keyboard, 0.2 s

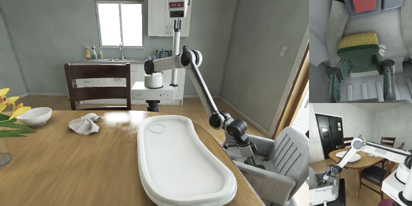R 545 595 576, 45 86 -22, 43 0 90, 42. Camera 1163, 1 37 93, 100 -2 0

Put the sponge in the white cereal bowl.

> a3 w20 x3
